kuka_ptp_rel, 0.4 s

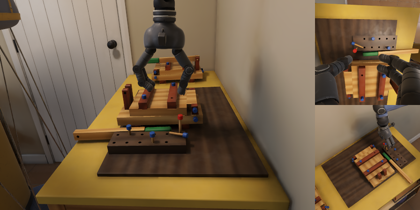R joints 88 53 -109 100 -74 -2 -25, 705 -402 194, -9 -2 -100, -94 32 8, 69, tips 0 -54 177, 15 38 167, -15 37 166. Torso joints 919. Base. Camera 605 -980 394, 12 91 -40, 98 -17 -8

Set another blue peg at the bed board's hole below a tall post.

PTP_REL {A1 -1.40, A2 1.29, A3 1.79, A4 -1.59, A5 1.02, A6 0.53, A7 18.59}
GRIP(38.4)
SET_thumb({thumb_x 0.0, thumb_y 15.5, thumb_z -18.3})
SET_index({index_x 0.0, index_y -8.9, index_z -0.3})
SET_middle({middle_x 0.0, middle_y -7.1, middle_z -1.1})
SET_torso({t1 3.7})
